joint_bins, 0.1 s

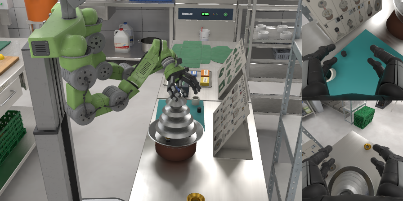R joints -36 -5 83 54 55 150 -97, 531 -125 380, 46 -67 -58, -83 -56 0, 95, tips 18 -55 147, 18 56 147, -18 55 147, -18 -55 147. L joints 35 12 42 46 87 -117 47, 603 336 130, 44 -59 -67, -80 -60 0, 81, tips 19 48 147, 18 -48 147, -18 -48 146, -18 48 146. Torso joints 734. Base. Camera 365 -1576 1149, 0 87 -48, 100 -2 -3

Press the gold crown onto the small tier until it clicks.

140 130 120 130 135 124 135 192 128 128 128 128 128 128 128 128 128 128 128 128 128 128 128 128 128 128 128 163 128 128 128 128 128 128 128 128 128 128 128 128 128 128 128 128
